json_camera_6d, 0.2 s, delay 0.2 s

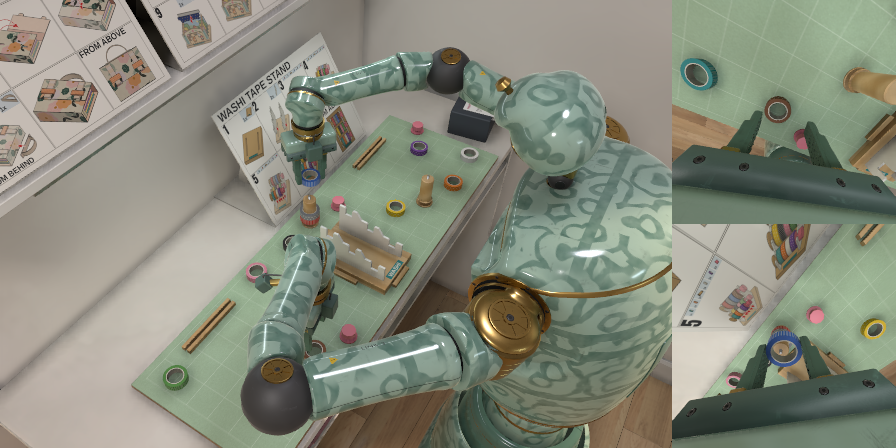R -58 -109 1349, 0 69 73, 93 -26 25, 44. L -43 200 1137, 0 68 73, 34 -69 64, 59. Base. Camera 1048, 0 -68 -73
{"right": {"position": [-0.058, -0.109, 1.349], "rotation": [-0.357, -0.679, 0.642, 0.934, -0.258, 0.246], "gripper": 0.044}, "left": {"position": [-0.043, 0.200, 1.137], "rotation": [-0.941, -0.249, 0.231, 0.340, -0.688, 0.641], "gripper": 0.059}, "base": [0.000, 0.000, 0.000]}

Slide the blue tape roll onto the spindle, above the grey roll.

{"right": {"position": [-0.068, -0.103, 1.347], "rotation": [-0.360, -0.680, 0.639, 0.933, -0.257, 0.253], "gripper": 0.034}, "left": {"position": [-0.041, 0.216, 1.139], "rotation": [-0.937, -0.256, 0.239, 0.350, -0.680, 0.644], "gripper": 0.059}, "base": [0.000, 0.000, 0.000]}
